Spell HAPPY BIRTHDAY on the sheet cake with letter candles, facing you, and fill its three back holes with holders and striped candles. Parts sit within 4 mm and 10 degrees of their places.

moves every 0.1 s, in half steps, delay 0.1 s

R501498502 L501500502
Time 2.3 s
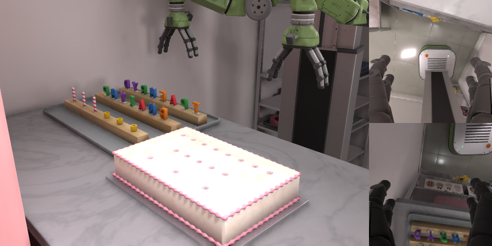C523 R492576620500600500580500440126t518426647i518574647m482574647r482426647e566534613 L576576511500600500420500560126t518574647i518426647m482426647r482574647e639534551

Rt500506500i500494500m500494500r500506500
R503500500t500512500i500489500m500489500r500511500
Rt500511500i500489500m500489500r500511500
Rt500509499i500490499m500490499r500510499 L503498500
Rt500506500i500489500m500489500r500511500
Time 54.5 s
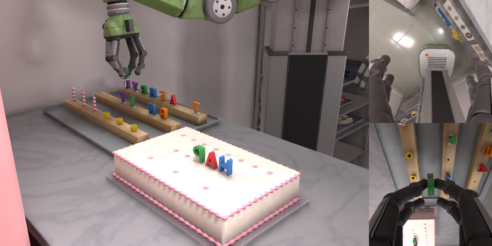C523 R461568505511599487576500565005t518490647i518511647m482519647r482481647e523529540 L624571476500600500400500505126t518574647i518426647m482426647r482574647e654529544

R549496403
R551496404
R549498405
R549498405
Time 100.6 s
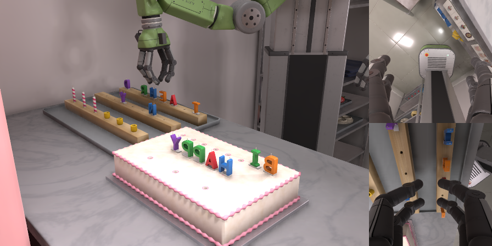C523 R476580537508599492576499565023t518481646i518520647m482519647r482481647e544537553 L624571476500600500400500505126t518574647i518426647m482426647r482574647e654529544

R460510608503498503500
R461512604504498505500
R472524580
R484534550501500504500
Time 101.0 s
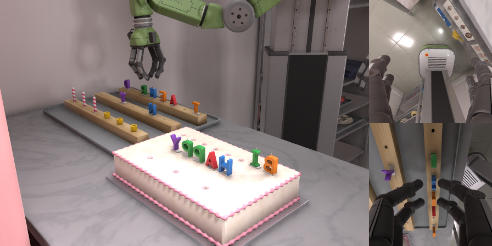C523 R468584557507600493576499565023t518481646i518520647m482519647r482481647e539537556 L624571476500600500400500505126t518574647i518426647m482426647r482574647e654529544

R492526525
R498508510501500502500
hold
R503498500
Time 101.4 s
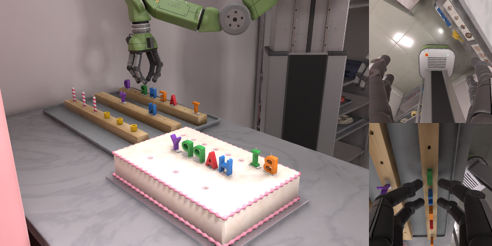C523 R466587560506600493576500565023t518481646i518520647m482519647r482481647e538539557 L624571476500600500400500505126t518574647i518426647m482426647r482574647e654529544

hold
hold
R503500500
hold
hold
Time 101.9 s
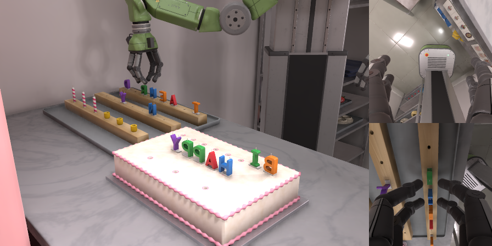C523 R467587560506600493576500565023t518481646i518520647m482519647r482481647e538539556 L624571476500600500400500505126t518574647i518426647m482426647r482574647e654529544

hold
R501516502
R500532500
R502538499
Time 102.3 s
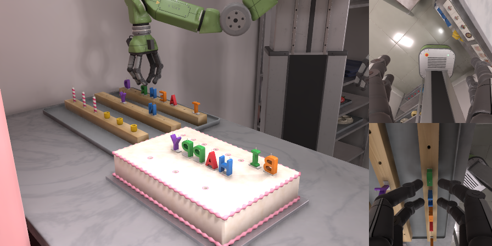C523 R466591560506600493576500565023t518481646i518520647m482519647r482481647e538540556 L624571476500600500400500505126t518574647i518426647m482426647r482574647e654529544

R503532500
R501518502
R501506502
hold
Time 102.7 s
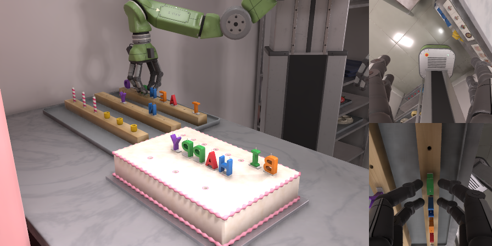C523 R466595560506600493576500565023t518481646i518520647m482519647r482481647e539542556 L624571476500600500400500505126t518574647i518426647m482426647r482574647e654529544

hold
Rt500509500i500491500
Rt500510500i500492500
Ri500491499
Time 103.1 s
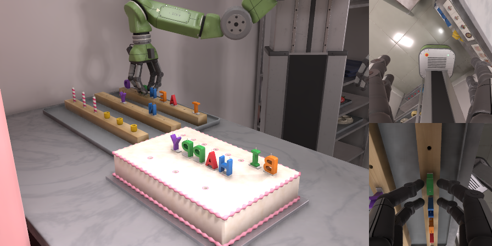C523 R466595560506600493576500565011t518488647i518514647m482519647r482481647e539542556 L624571476500600500400500505126t518574647i518426647m482426647r482574647e654529544

hold
Rt500502500i500494499
Rt500503500i500492499
Rt500505499i500490498
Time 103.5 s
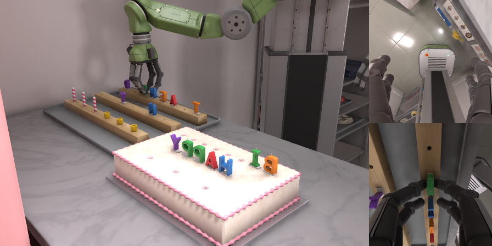C523 R466595560506600493576500565006t518489648i518511648m482519647r482481647e539542556 L624571476500600500400500505126t518574647i518426647m482426647r482574647e654529544

Rt500506498i500489497
Rt500507497i500488495
Rt500508495i500489495
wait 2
R503488500
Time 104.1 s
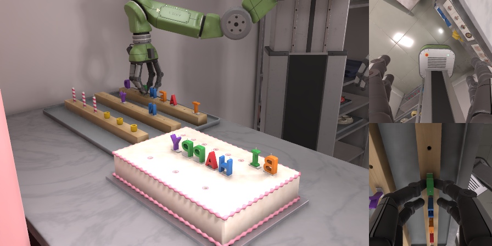C523 R466595560506600493576500565005t518489646i518510648m482519647r482481647e539542556 L624571476500600500400500505126t518574647i518426647m482426647r482574647e654529544

R503476500
R501466502
R501454502
R502432499
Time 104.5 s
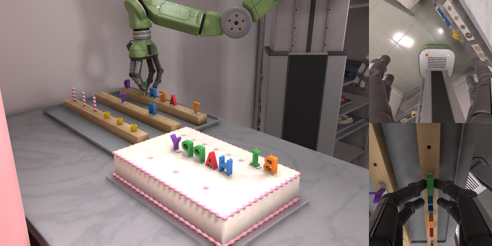C523 R466590560506600493576500565005t518489646i518510647m482519647r482481647e538540556 L624571476500600500400500505126t518574647i518426647m482426647r482574647e654529544

R505416491
R515426459
R526448424
R534468402
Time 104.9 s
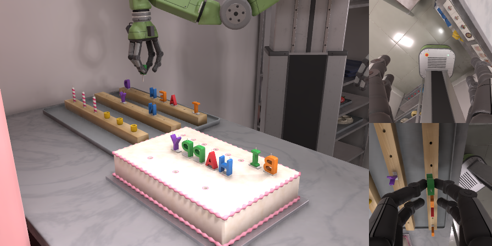C523 R468575554505600493576500565005t518489646i518511648m482519647r482481647e540533555 L624571477500600500400500505126t518574647i518426647m482426647r482574647e654529544

R536480396
R537486394
R539488396
R539488396
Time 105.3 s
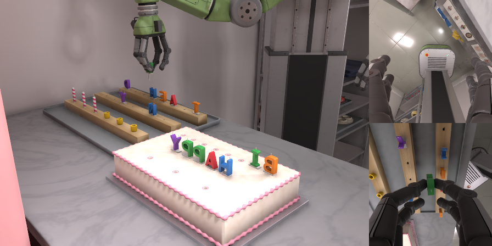C523 R476571532505600494576500565005t518489646i518510648m482519647r482481647e544532551 L624571476500600500400500505126t518574647i518426647m482426647r482574647e654529544

R541488396
R541488396
R541492396
R543494395
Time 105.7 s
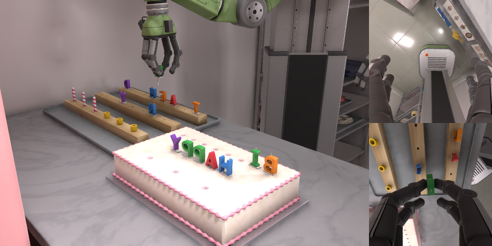C523 R484569510505600494576500565005t518489646i518511648m482519647r482481647e545533547 L624571476500600500400500505126t518574647i518426647m482426647r482574647e654529544

R545496394
R543496395
R544498396
R545498398
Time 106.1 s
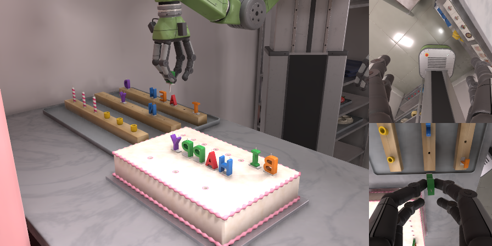C523 R493568488505600494576500565005t518489646i518511648m482519647r482481647e542534539 L624571476500600500400500505126t518574647i518426647m482426647r482574647e654529544

R547500397
R548498398
R548498398
R548498398
